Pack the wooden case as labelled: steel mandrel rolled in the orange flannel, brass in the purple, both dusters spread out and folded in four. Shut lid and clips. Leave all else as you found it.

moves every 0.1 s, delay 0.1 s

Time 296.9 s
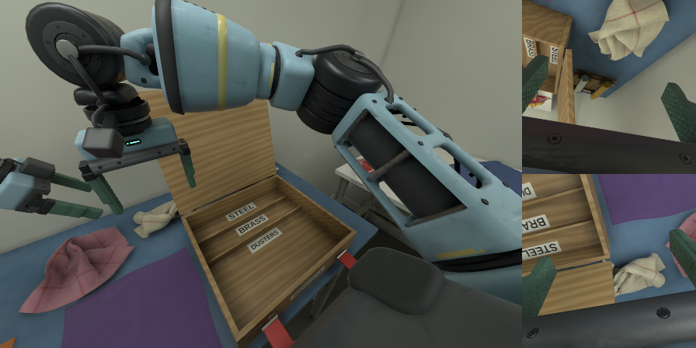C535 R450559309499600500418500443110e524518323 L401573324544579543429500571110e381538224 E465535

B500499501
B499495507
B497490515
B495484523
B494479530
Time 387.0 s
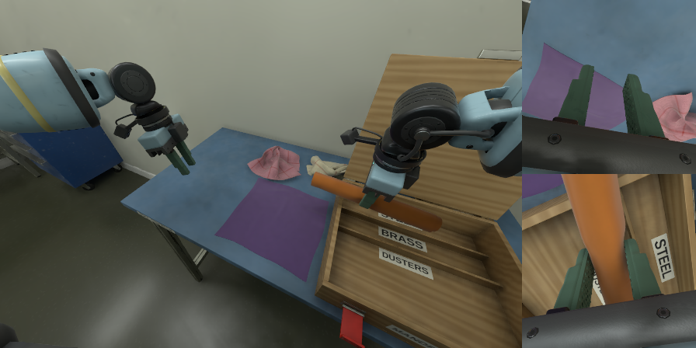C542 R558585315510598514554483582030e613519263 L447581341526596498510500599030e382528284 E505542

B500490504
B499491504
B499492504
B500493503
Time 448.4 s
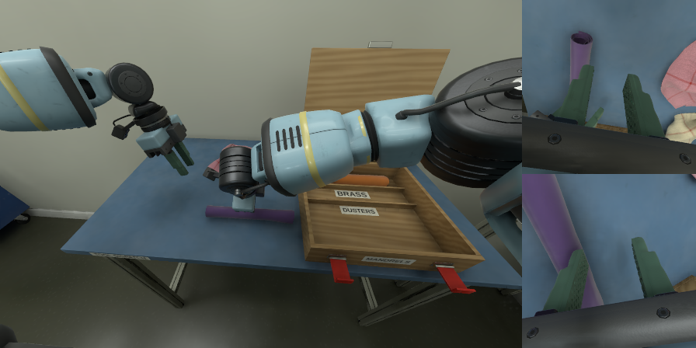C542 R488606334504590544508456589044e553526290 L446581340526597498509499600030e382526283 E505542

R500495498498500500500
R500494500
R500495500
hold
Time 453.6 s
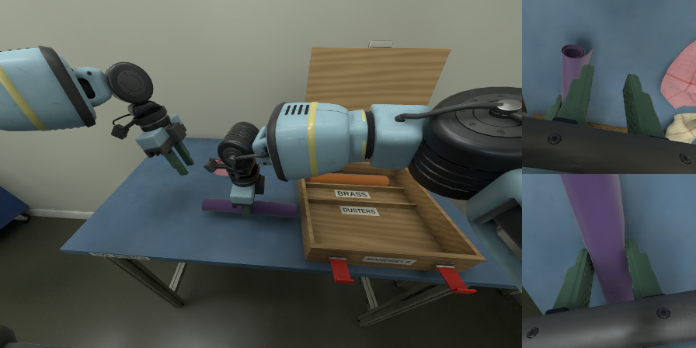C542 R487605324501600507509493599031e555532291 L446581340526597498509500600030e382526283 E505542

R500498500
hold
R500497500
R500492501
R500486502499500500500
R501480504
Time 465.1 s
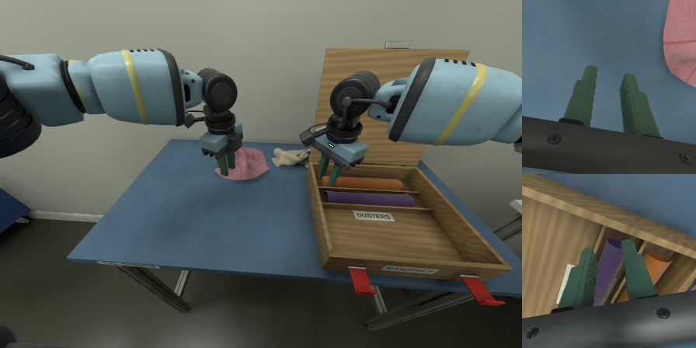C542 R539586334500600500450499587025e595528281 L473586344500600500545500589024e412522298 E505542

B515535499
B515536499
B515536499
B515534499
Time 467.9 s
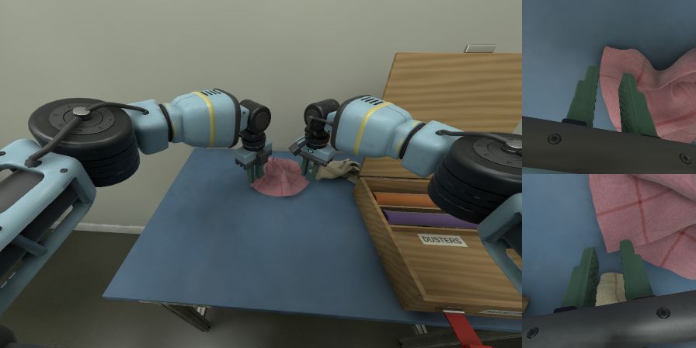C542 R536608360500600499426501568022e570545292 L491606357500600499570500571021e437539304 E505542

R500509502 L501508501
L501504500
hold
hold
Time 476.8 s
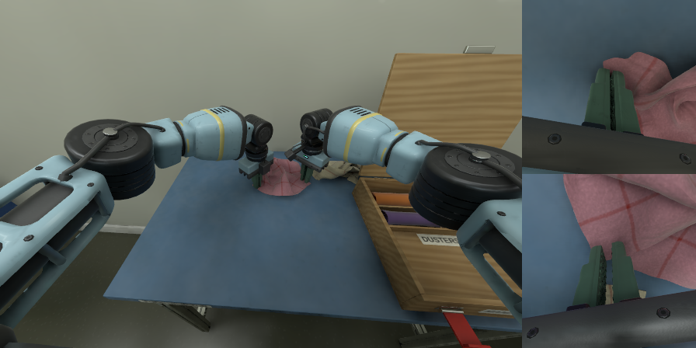C542 R535614362500600500434500575009e567549293 L493615358500600500570500571002e441546304 E505542

R500497499500518500500
R500497498500518500500
R501497499500519500503
R500498499500518500500
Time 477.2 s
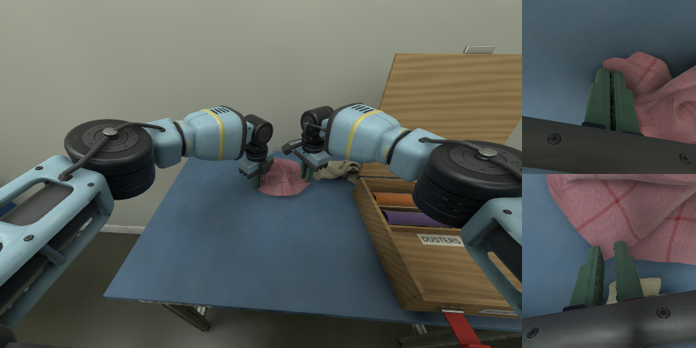C542 R535612362500600500457500590015e567548293 L493615358500600500570500571002e440546304 E505542

R500499498501518500500
R500499498501518500500
R501499499500518500504
R500500499500518501500
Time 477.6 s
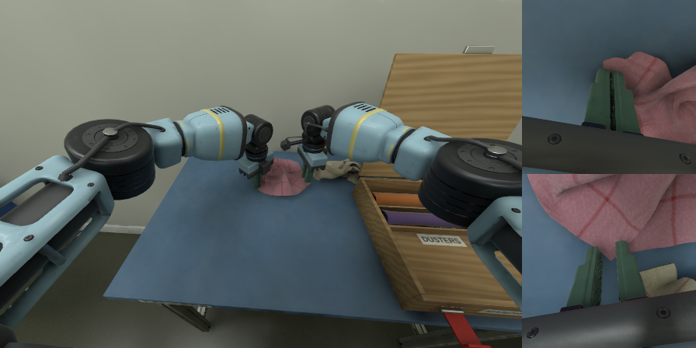C542 R535611361501600500486500599019e569547293 L493616358500600500570500571002e440546304 E505542

R500500499500518500500
R501500499500518500500
R500501499500518500500
R500501499500519500500e501495499
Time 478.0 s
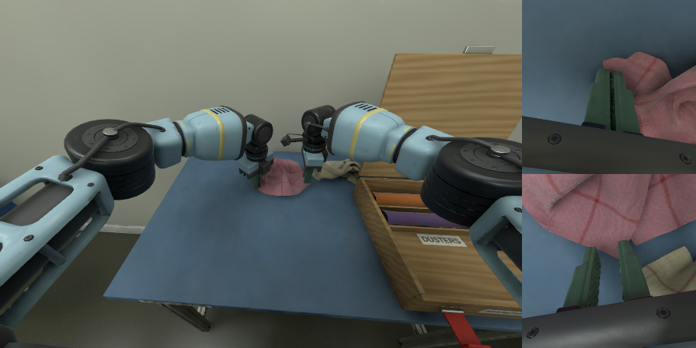C542 R536611360500600500510500599019e569547293 L493616358500600500570500571002e441546304 E505542

R500501499500518500503
R500501499501518500500
R500502499501518500500
R500502499500518500500
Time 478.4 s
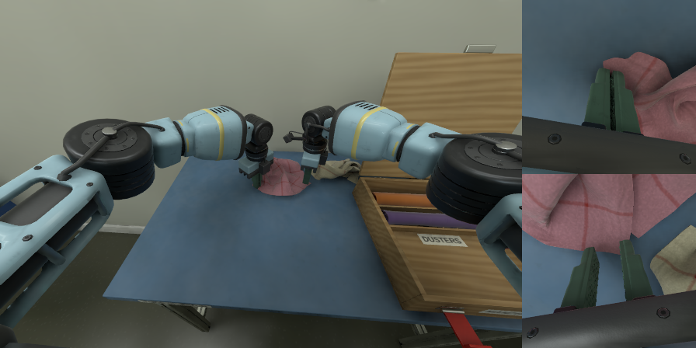C542 R536611360500600500541500591022e570545292 L493615358500600500570500571002e440546304 E505542

R500502499500518500503
R500502499500517500500
R500502499500515500500
R500502500500511500500
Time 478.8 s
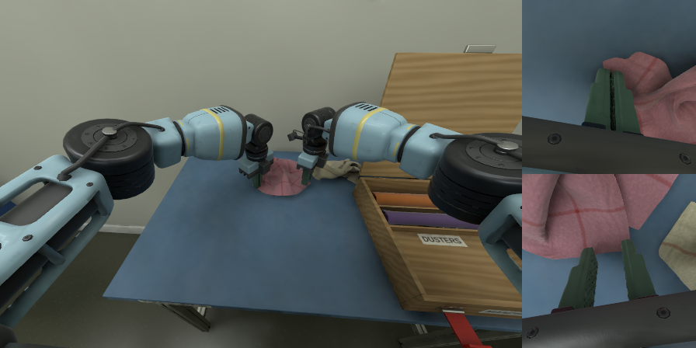C542 R536612359501600500562500578025e571545292 L493615358500600500570500571002e440546304 E505542

R500502500500508500500
R500501500
hold
hold
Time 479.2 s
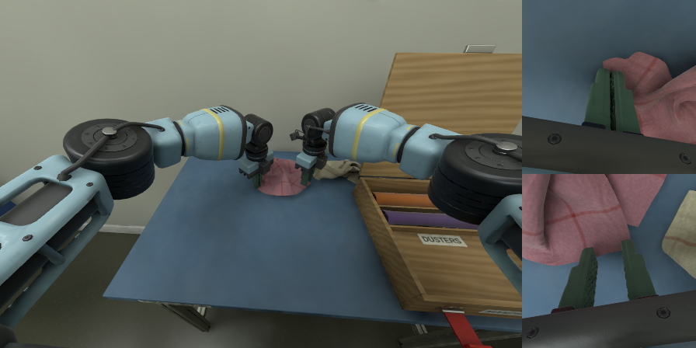C542 R536612359501600500568500574025e571545292 L493615358500600500570500571002e440546304 E505542

R500501500
R500503500
R500506500
R500508500
R500508500
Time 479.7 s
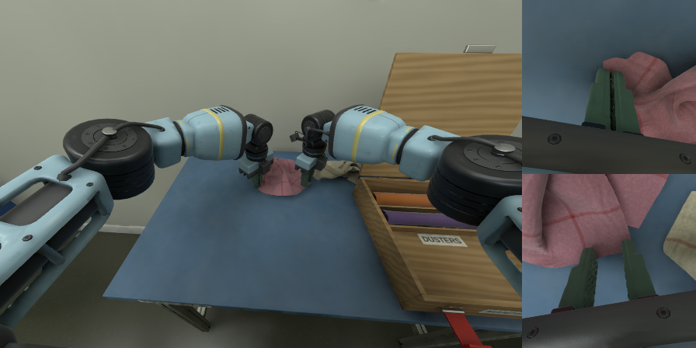C542 R536614359500600500568500574025e571546292 L493615358500600500570500571002e440546304 E505542

R501508500
R501507501
R500504501
R500504500
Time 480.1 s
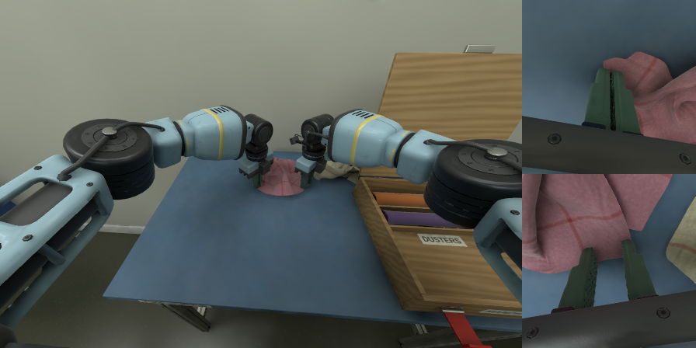C542 R536617359500600500568500574025e571548293 L493615358500600500570500571002e440546304 E505542

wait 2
R499504499
R499504499500500500490
R499504499
R499504499500500500490
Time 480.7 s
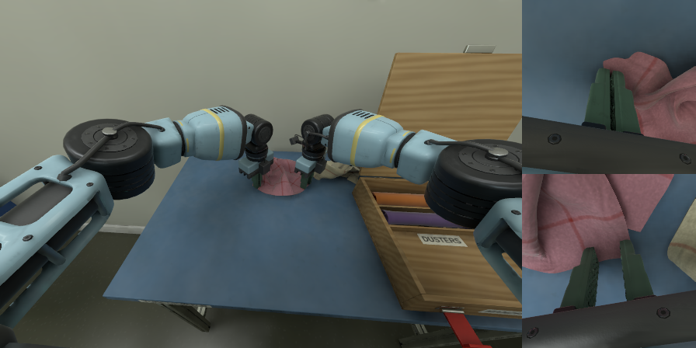C542 R535617359500600500568500574016e571548293 L493615358500600500570500571002e440546304 E505542

R499504499500500500492
R499504499500500500494
hold
R500504500500500500495
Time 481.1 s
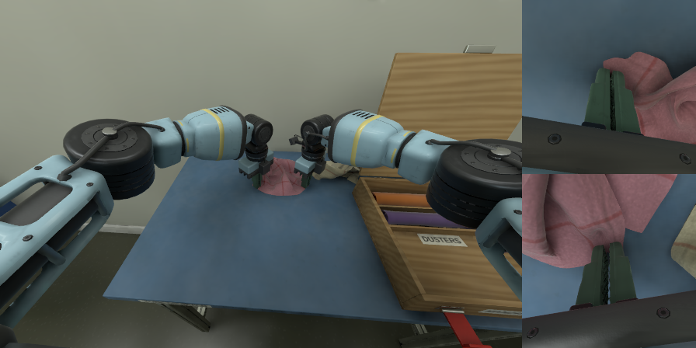C542 R535617358500600500568500574004e571547292 L493615358500600500570500571002e440546304 E505542

hold
hold
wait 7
R501499500
R500494500500500499520
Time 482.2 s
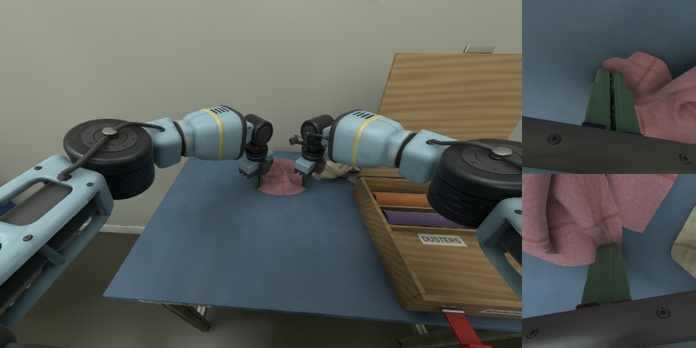C542 R535616358500600500568500574000e571547292 L493615358500600500570500571002e440546304 E505542

R498490499
R497489497500500500534
R498491497
R499494498
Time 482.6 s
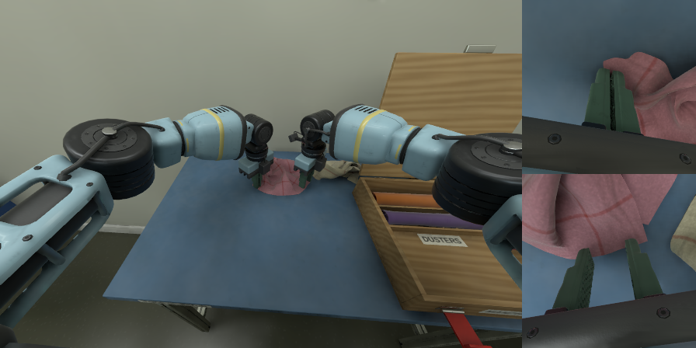C542 R534612357500600500568500574037e572545292 L493615358500600500570500571002e440546304 E505542

R499497499
hold
hold
hold
R501502502500499500500
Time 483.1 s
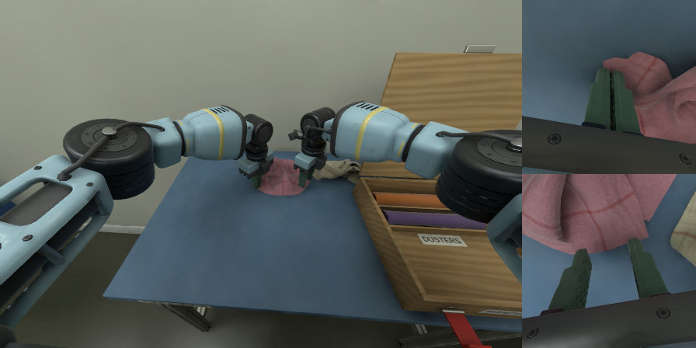C542 R534611357500600500568500574037e573544292 L493615358500600500570500571002e440546304 E505542

R502503505500498500500
R502505509500495500500
R502507510500494499500
R501508507500495499500
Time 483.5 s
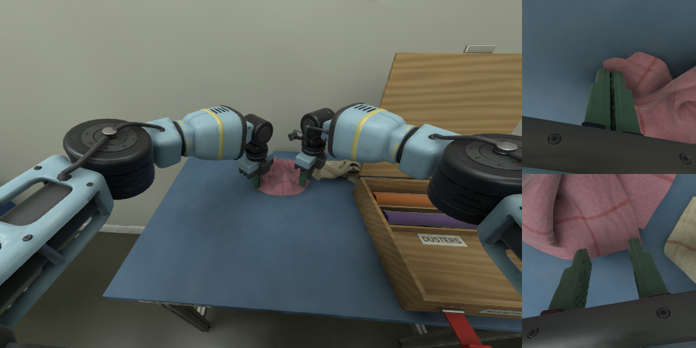C542 R535613359500600500564500577037e571545292 L493615358500600500570500571002e440546304 E505542

R501508503
R501508501
R500508500
R500507500
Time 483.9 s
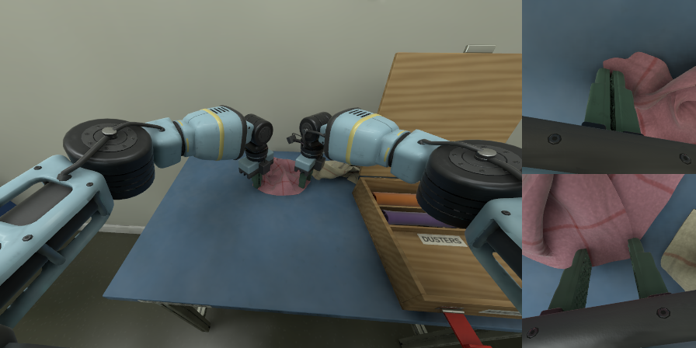C542 R535616361501600500561499579037e568548293 L493615358500600500570500571002e440546304 E505542

R500506500
hold
R500506500500500500500
hold
hold
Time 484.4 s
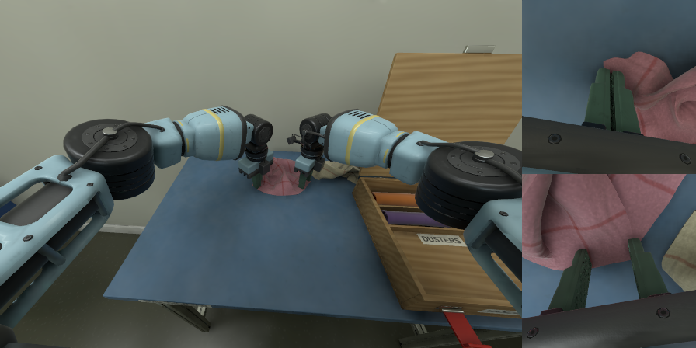C542 R535617361500600501561499579037e568549293 L493615358500600500570500571002e440546304 E505542

R500506500500500500490
hold
hold
R500506500500500499500
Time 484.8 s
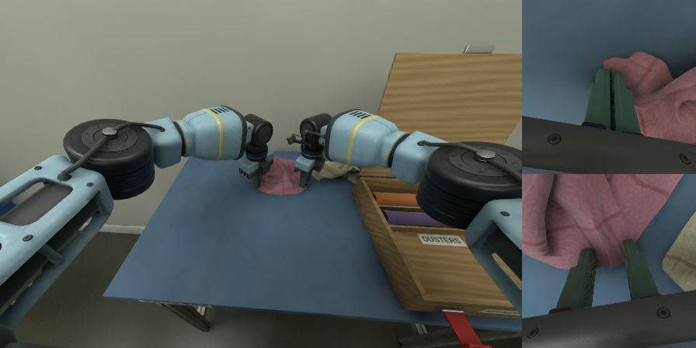C542 R535617361500600501561499579028e568549293 L493615358500600500570500571002e440546304 E505542

hold
hold
hold
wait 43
R501506500500500500490
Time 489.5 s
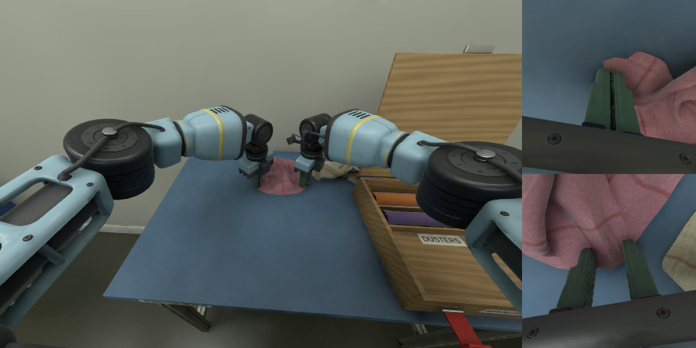C542 R535617361500600501561499579027e568549293 L493615358500600500570500571002e440546304 E505542

hold
R501506500500500499497
hold
R500506500499500500492
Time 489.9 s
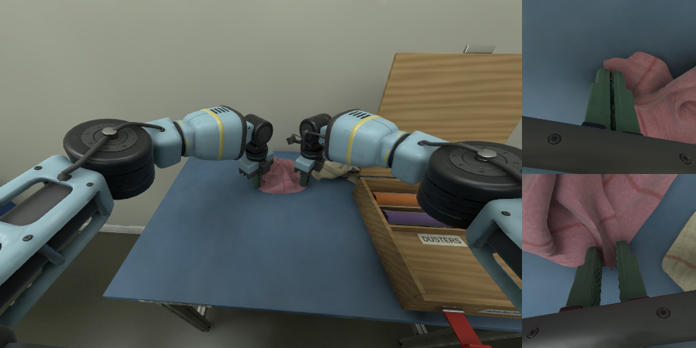C542 R535617361501600501561499579016e568548293 L493615358500600500570500571002e440546304 E505542

hold
hold
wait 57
R500504499 L500501500
R500503499 L500500500
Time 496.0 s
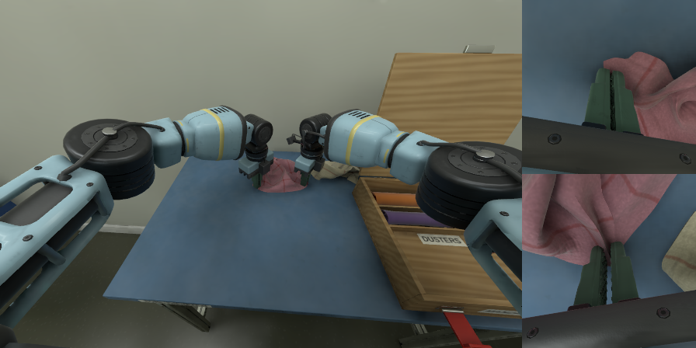C542 R535617361500600501561499579006e568549293 L493615358500600500570500571002e440546304 E505542

R500499500500500500495 L500497500
R500495499 L500494500
R501491500 L500491500
R500487500500501500500 L500489500501499500495
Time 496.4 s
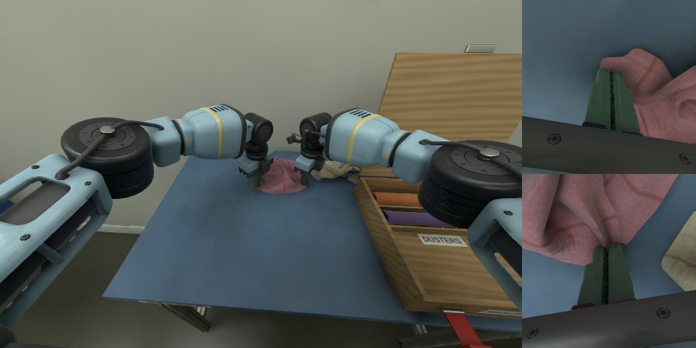C542 R535616360500600501561499579002e569548293 L493614358500600500570500571001e440545304 E505542

R500486500502504500500 L498487501502497499500e495487500
R499485500504508500500 L496486502504494499500
R499484500505510500500 L493484503505492499500
R498483499505511501500 L491483503506491499500
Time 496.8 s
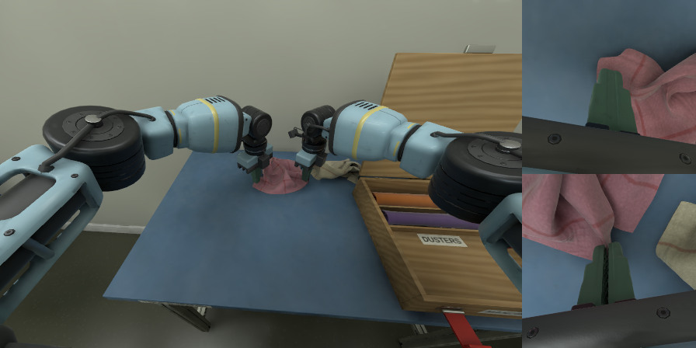C542 R535609361501600505567496574002e572542292 L492608358501600504566496575000e436539304 E505542

R499483498505510501500 L489482504506491499500
R498484498505509501500 L488484503505493499500
R499487498504508500500 L490487502503495499500
R499491499502505500500 L492490502502496500500
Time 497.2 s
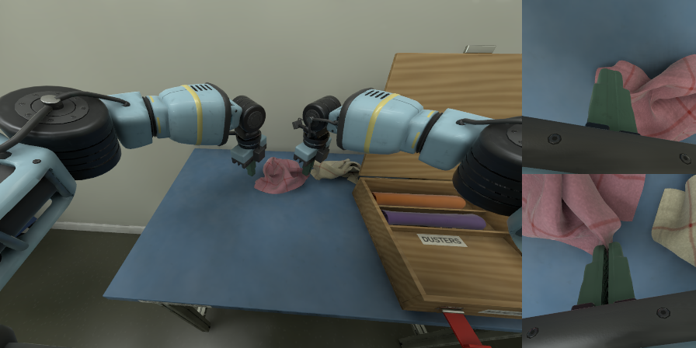C542 R534602360501599512576492564002e576538291 L488601360501599512557490581000e430534303 E505542

R499495500501502500500 L496495501501498500500
hold
hold
hold
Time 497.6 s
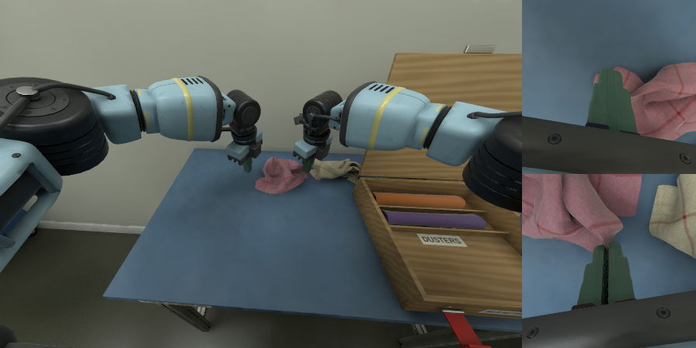C542 R534600360501599514579491560002e577536290 L485598360501599514554488583000e428532302 E505542

hold
R500501500500501500500 L501501500500497500500
L502502500500493500510
L503503499499489499507
L503503498499486499507e507497500
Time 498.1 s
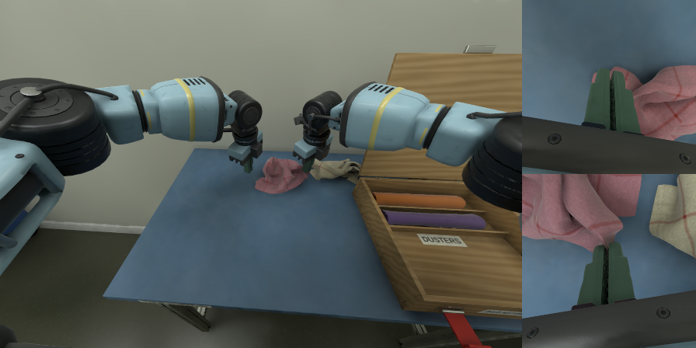C542 R534600360501599514580491560002e577536290 L486599360501599514548488587008e428532303 E505542

L503503498499484499500
L504503498499483499503
L505505497498482499500
L504504498498481499503
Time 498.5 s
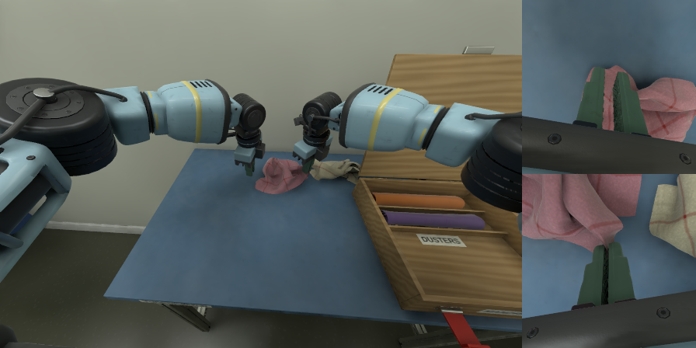C542 R534601360501599514580491560002e577537290 L488601359499599511522489597010e432533303 E505542

R500499500 L504504498499482499500
L505504498499482499503
L505504498499482499500
L505504498498482499504e507500500
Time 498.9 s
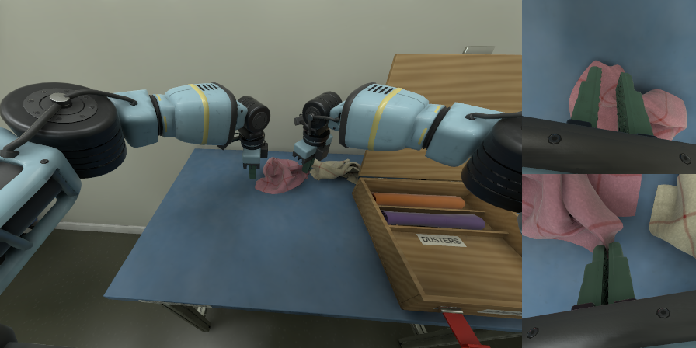C542 R534600360501599514580491560002e577536290 L490602359498600509498491600016e434534303 E505542

L504504497498482499500e508500500
L504503498499482499503e506501501
L505504498499482499500e506502500
L505504498499482499503e506501500
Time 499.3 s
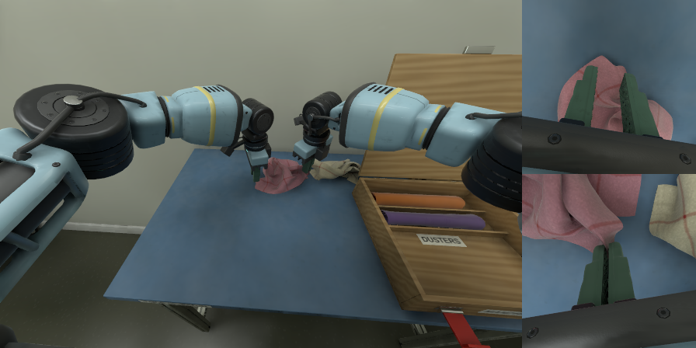C542 R534600360502599514580491560002e577536290 L492604357498600506467494594023e438534303 E505542

L505504498499482499500e506501500
L505504497498481498503
L505503498498481498500
L505504498499482499504
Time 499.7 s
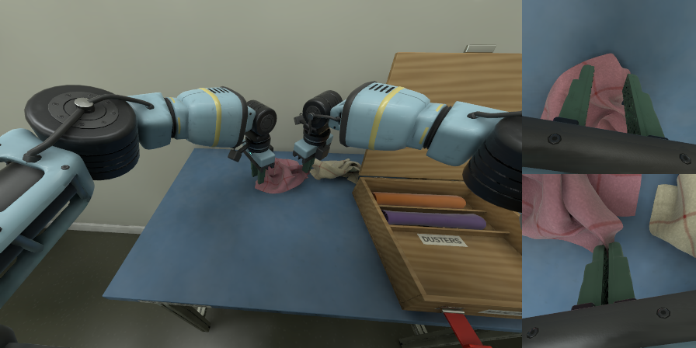C542 R534600360501599514580491560002e577536290 L494605356499600503442497581029e440535303 E505542

L505504497499482499500
L505504497499482499500
L504503498499484499500
L504503499499486499504e505499499
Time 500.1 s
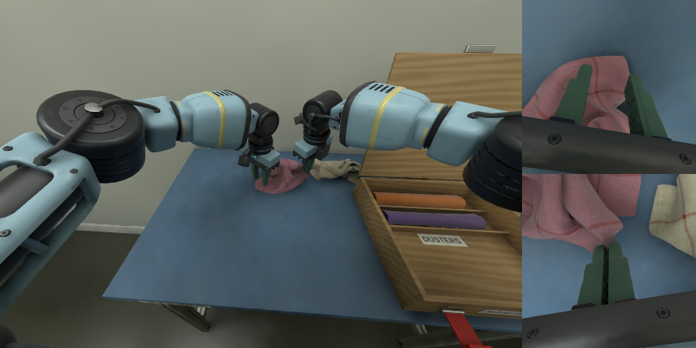C542 R534600360501599514580491560002e577536290 L496607355499600501425498566033e441536303 E505542

L503502499499488499500
L502501499499492500500
L501501499499496500500
hold
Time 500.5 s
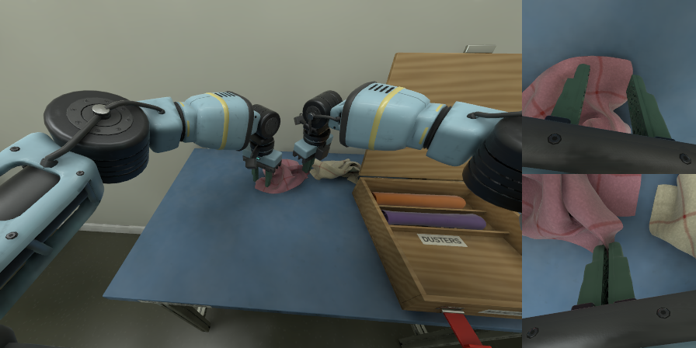C542 R534600360501599514580491560002e577536290 L497608355500600500415500553037e443536303 E505542

hold
L501503500
L501506500
L502509500
